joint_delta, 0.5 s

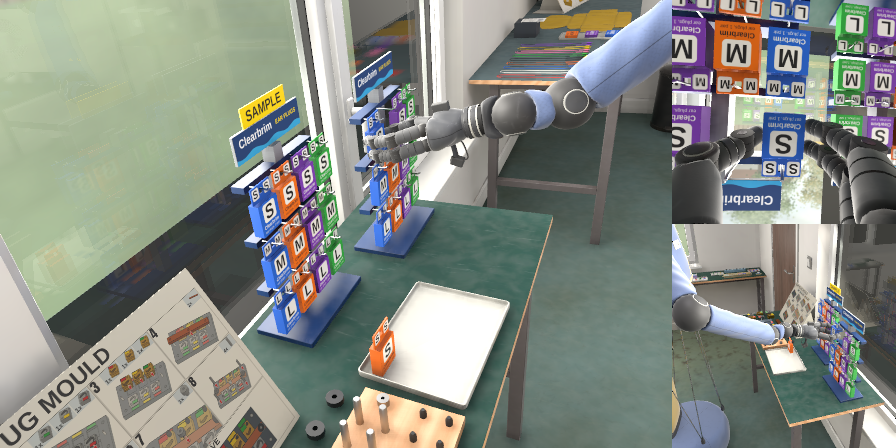R joints 54 61 -94 102 29 -24 -19, 905 -356 278, 95 22 -23, -23 97 1, 49, tips 0 -37 176, 15 35 178, -15 34 178. Torso joints 915. Base. Camera 325 494 692, 57 -65 -50, -80 -59 -13

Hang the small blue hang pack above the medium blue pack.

R493494500493519500491485t500509498i500495499m500493499 B500500500
